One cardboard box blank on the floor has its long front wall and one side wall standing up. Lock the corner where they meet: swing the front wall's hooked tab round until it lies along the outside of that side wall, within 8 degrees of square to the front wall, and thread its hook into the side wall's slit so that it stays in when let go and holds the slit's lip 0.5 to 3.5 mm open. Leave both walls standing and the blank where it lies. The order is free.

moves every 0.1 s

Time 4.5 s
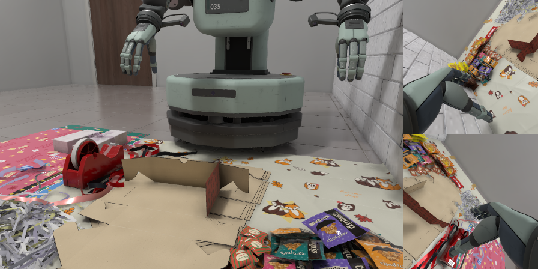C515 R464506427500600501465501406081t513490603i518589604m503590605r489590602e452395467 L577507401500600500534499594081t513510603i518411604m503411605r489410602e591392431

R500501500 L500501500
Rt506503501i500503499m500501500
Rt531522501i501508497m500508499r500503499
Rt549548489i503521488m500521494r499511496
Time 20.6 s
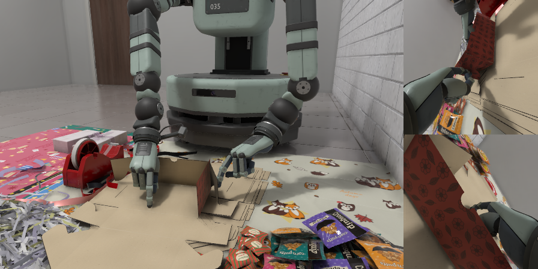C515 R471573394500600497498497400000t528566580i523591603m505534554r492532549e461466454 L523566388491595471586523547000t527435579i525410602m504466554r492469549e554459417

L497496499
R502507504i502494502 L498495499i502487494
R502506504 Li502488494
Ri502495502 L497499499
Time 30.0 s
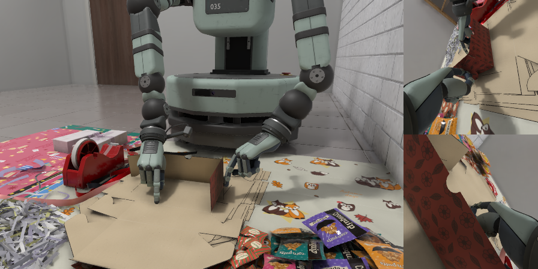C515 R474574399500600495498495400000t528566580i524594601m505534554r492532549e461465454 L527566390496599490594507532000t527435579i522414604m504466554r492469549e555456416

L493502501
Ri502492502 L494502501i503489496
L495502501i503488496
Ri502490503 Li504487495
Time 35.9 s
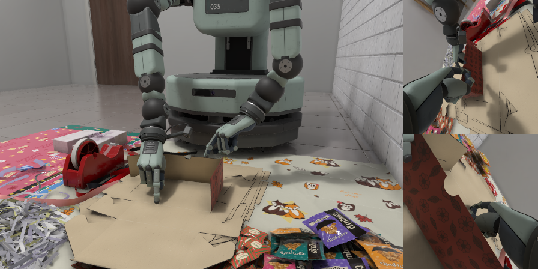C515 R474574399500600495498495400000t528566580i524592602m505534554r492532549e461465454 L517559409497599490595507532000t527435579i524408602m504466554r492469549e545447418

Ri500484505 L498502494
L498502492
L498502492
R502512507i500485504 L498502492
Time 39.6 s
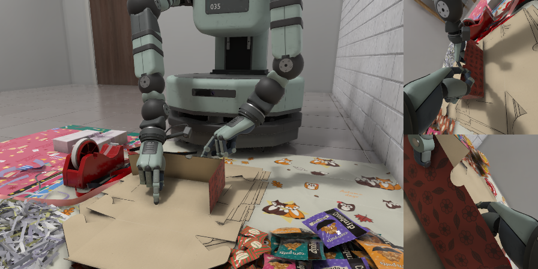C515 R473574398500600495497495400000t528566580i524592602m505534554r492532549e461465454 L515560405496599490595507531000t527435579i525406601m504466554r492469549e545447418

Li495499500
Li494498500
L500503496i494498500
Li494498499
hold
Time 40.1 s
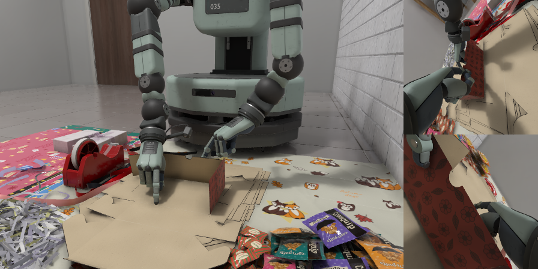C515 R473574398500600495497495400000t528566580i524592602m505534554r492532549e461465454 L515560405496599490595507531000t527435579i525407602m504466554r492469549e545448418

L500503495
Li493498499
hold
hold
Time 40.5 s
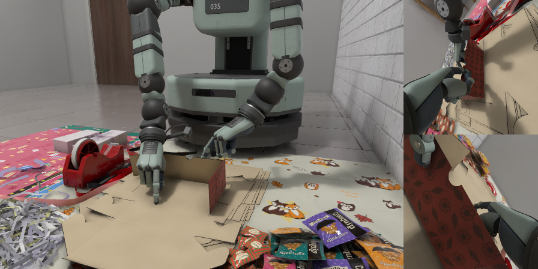C515 R474574398500600495497495400000t528566580i524592602m505534554r492532549e461465454 L515560405496599490595507531000t527435579i525408602m504466554r492469549e545448418

hold
hold
Ri499479505 L500503495
hold
L500502496i494497499
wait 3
R502512508 L501503500
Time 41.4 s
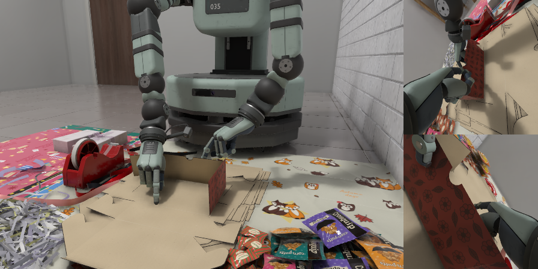C515 R474574398500600495497495400000t528566580i524593602m505534554r492532549e461465454 L515560405496599490595507531000t527435579i524409602m504466554r492469549e545448418

R501510507 L502502503
R501507506 L503502506i495497499
R500503505i499479504 L502502506i496498500
R500496502 L501502505i500499500
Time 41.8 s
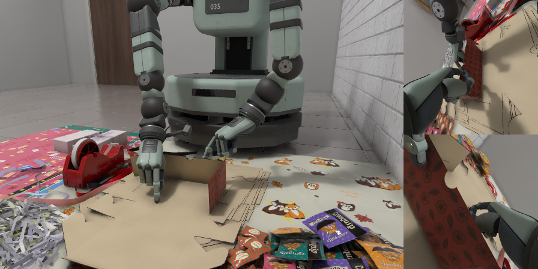C515 R473573398500600497498497400000t528566580i525585604m505534554r492532549e461464453 L516560407496599490595507532000t527435579i518404601m504466554r492469549e545448418

R499490500i498481502 Li504502501
R499492499 Li505503501
Ri500506499 Li504502500
Ri501514498
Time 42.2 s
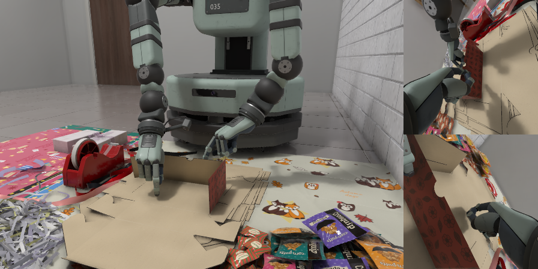C515 R473570398500600500499500400000t528565580i523575605m505534554r492532549e460460452 L516560407497599490595507532000t527435579i523408602m504466554r492469549e545447418

Ri501513498
Ri500510498 L500502499i501500500
R498502498i500509498 L499502497
R497502496 L497503494
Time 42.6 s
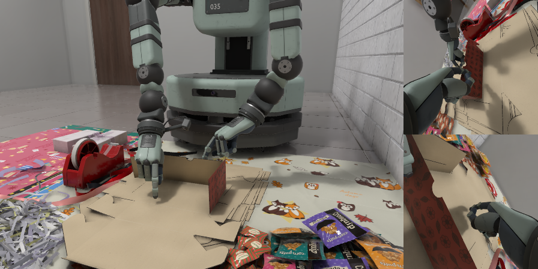C515 R473570398500600500499500400000t528566580i524590603m505534554r492532549e460460452 L516560407497599490595506532000t527435579i524408602m504466554r492469549e545447418

R495503495 L493502492
R495503494 L491502491
R495502494 L490501491
R496502495 L492500492501499500500
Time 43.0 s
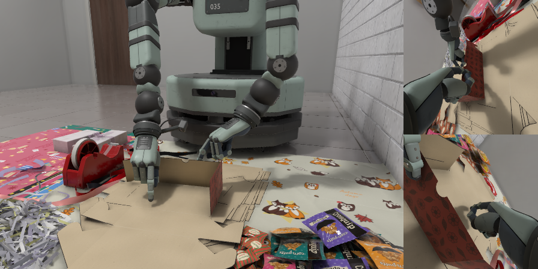C515 R471570396500600500499500400000t528566580i524592602m505534554r492532549e460461453 L512560403497599490594506532000t527435579i524408602m504466554r492469549e544448418

L497492497503497499500
L501483502506495498500
L502478499508494497500
L502480492508493497500
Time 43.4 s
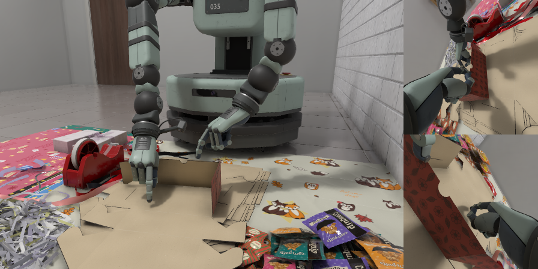C515 R470570395500600500499500400000t528566580i524592602m505534554r492532549e460462453 L512552402500600499592501540000t527435579i524408602m504466554r492469549e544440418

L500489485508493498500
L498500483507494498500
R500504500 L497511486504496498500
R500506500 L497518492
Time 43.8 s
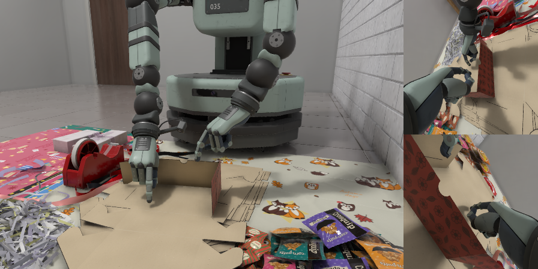C515 R470571395500600500499500400000t528566580i524592602m505534554r492532549e460462453 L512553396502600507588495547000t527435579i524408602m504466554r492469549e545438418

R500507500 L500518498
R500506500 L501512502
L501507502
hold
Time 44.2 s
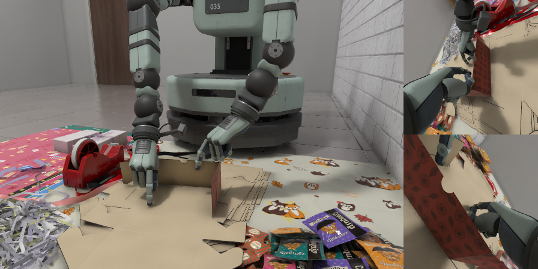C515 R470572395500600500499500400000t528566580i524592602m505534554r492532549e461464454 L512557397503600507588495547000t527435579i524408602m504466554r492469549e545443417

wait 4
L499500499
hold
hold
hold
R504501497 L501502503
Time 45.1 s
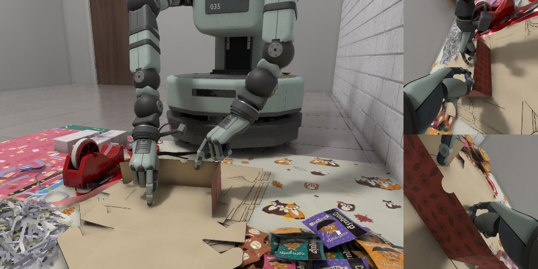C515 R470572395500600500499500400000t528566580i524592602m505534554r492532549e461464454 L512557396502600507588495547000t527435579i524408602m504466554r492469549e545443418

R508501495 L501502506
R509502495 L501501507
R507502497 L501501506
R504502499 L501501503
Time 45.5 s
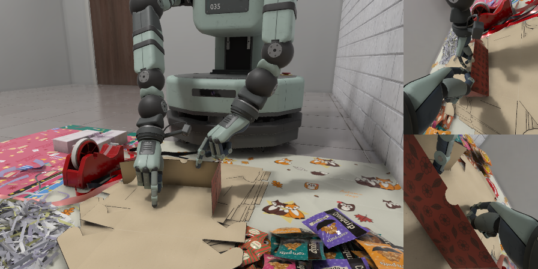C515 R473572393500600500499500400000t528566580i524592602m505534554r492532549e463465453 L512557399502600506588495547000t527435579i524408602m504466554r492469549e545442418

hold
hold
R500502499
R500504499
R500507500
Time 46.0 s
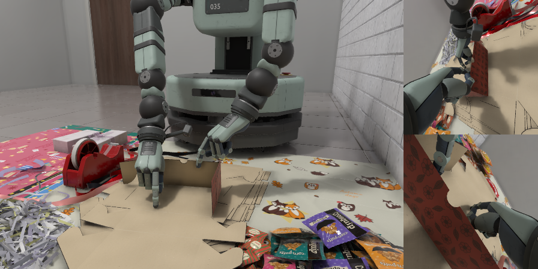C515 R474573393500600500499500400000t528566580i524592602m505534554r492532549e463466454 L512557399502600506588495547000t527435579i524408602m504466554r492469549e545442418

R500509500i500501499
R500510501
R500511502
R499511502i500499501
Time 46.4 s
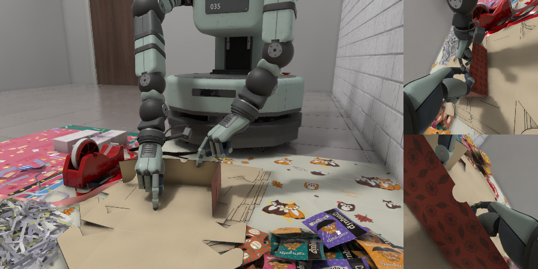C515 R474574392500600498499498400000t528566580i524594601m505534554r492532549e464468455 L512557399502600506588495547000t527435579i524408602m504466554r492469549e545442418

Ri500498501 L500502500
Ri500497501
R500509503i500495502
Ri500496502
Ri499494503 L500502501
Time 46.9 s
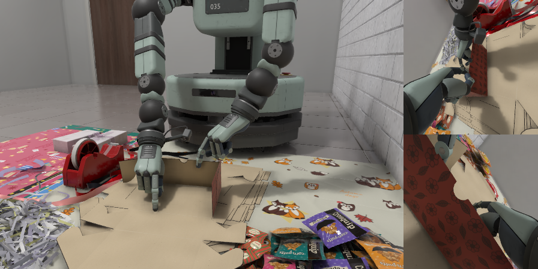C515 R474574392501600496499496400000t528566580i525596600m505534554r492532549e464469455 L512557399502600506588495547000t527435579i524408602m504466554r492469549e545442418

R500511504i499495502 L501502504
R500512504i499494503 L502502508
R500513504i499493503 L502501510
L501502508
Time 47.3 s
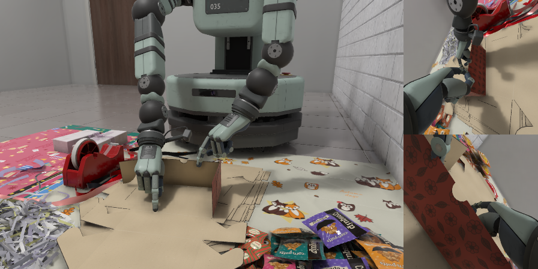C515 R474575392501600495498495400000t528566580i525596601m505534554r492532549e463469455 L513557401503600506588495547000t527435579i521404600m504466554r492469549e544442418

Ri499492503
Ri499492503 Li503504502
Ri499491503 L500501504i503505502
Ri499490503 Li503506502
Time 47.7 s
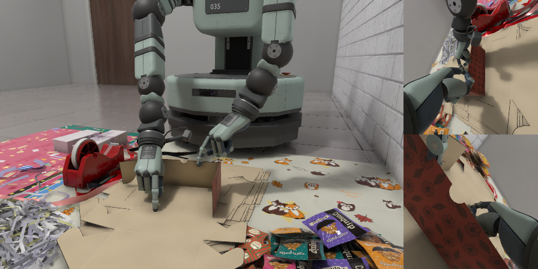C515 R474575391501600494499494400000t528566580i525595601m505534554r492532549e463470455 L513557402503600506588495548000t527435579i521403600m504466554r492469549e544441418

Ri498490503 L500502504i504507503
Li504507503
L500502505i504508503
R500513506
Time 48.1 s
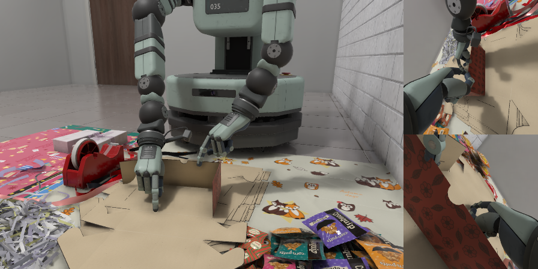C515 R474575391501600494499494400000t528566580i525594601m505534554r492532549e464470455 L513557402503600506588495548000t527435579i521404601m504466554r492469549e544441418

R500514506i498490504 L501502505i505509503
Li505509503
Ri498490504 Li505510503
Ri498489504 Li505511504
R499514507 Li506511504
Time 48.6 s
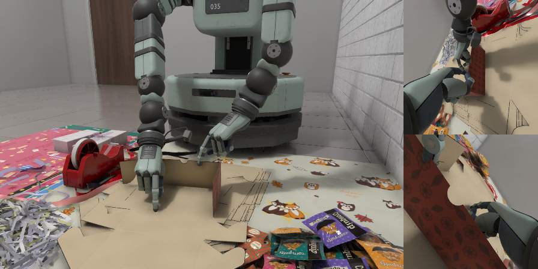C515 R474575391501600493499493400000t528566580i525594602m505534554r492532549e464470455 L513557402503600506588495548000t527435579i522405601m504466554r492469549e544441418

Ri498489504 Li506512504
Li506511503
Li507511503
Ri497490503 Li507512503
Li506513503
hold
Ri497488503
Li505512503
Ri496487504
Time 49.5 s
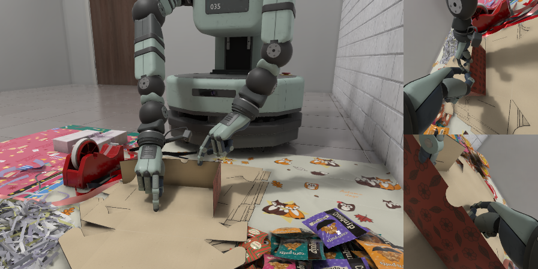C515 R474575391501600493499493400000t528566580i525593601m505534554r492532549e463470455 L513556402503600506587495548000t527435579i525407602m504466554r492469549e544441418

Li504512503
R499514507 L500503504
hold
L501503505
Ri496487504
Li503510503
hold
Li502510503
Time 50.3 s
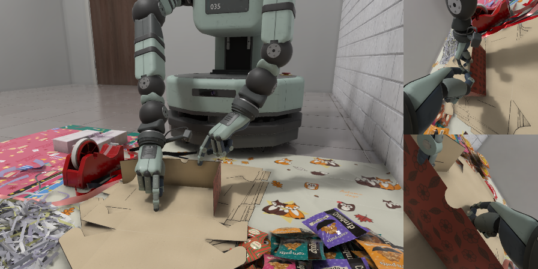C515 R474574391501600493499493400000t528566580i524593602m505534554r492532549e464470455 L513556402502600506588495548000t527435579i525409602m504466554r492469549e544441418

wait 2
L501503505i502509502
hold
Ri496487503 L502503505
L502503505
hold
L501503505i502509503
Ri496486504
L501503505
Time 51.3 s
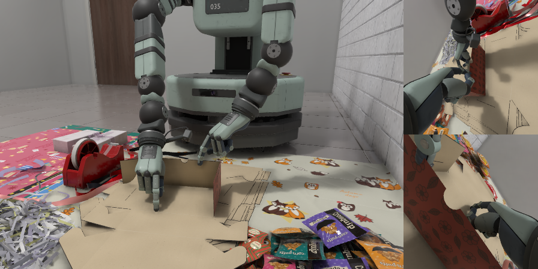C515 R474574391501600493499493400000t528566580i524592602m505534554r492532549e464470455 L513556403502600506588495548000t527435579i524408602m504466554r492469549e544441418

L501503505
Ri496487504 L501503505
L501503505
L502503505
hold
L501503505
L501503505i503510502
hold
L501503505
L501503506i504510503
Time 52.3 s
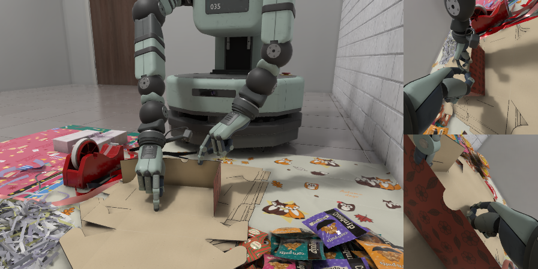C515 R474574391501600493499493400000t528566580i524592602m505534554r492532549e464470455 L513557403502600506588495548000t527435579i524407601m504466554r492469549e544441418

Li504511503
hold
hold
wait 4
L501502506
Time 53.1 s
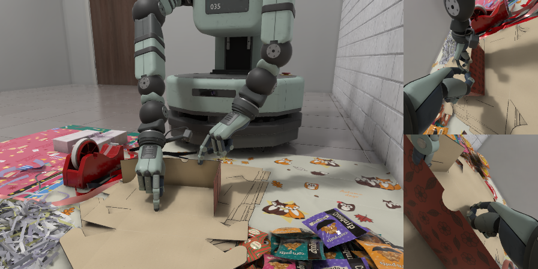C515 R475574391501600493499493400000t528566580i524592602m505534554r492532549e464470455 L513557404502600506588495548000t527435579i524407601m504466554r492469549e544441418

Li504512504
Ri496488503 L501503505
hold
hold
L499503495500503501500i504511503
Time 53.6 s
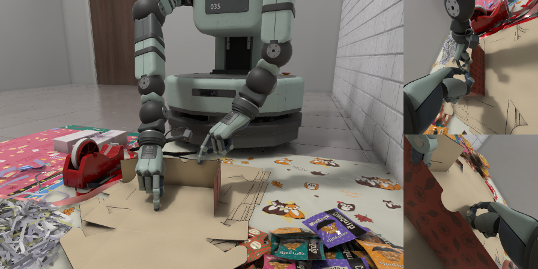C515 R475574391501600493499493400000t528566580i524592602m505534554r492532549e464470455 L513556404502600506588495548000t527435579i524408602m504466554r492469549e544441418

L499503491498506501500
L500500492496507501500i502510502
L500495495496506502500i502505501
L501488499496505502500
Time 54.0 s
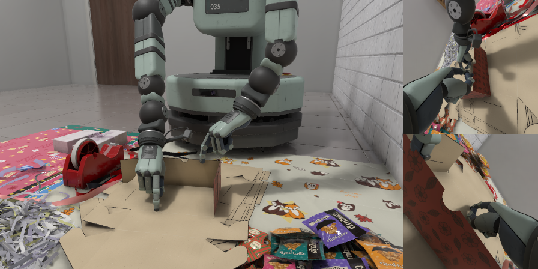C515 R475574391501600493499493400000t528566580i524592602m505534554r492532549e464470455 L513554400500600500591500541000t527435579i528417605m504466554r492469549e545441418

L502485505496505501500i501501500
L503491512496505501500i498497499
L504501516496505502500i497492498
Ri496488504 L504512514496505502500i496491498
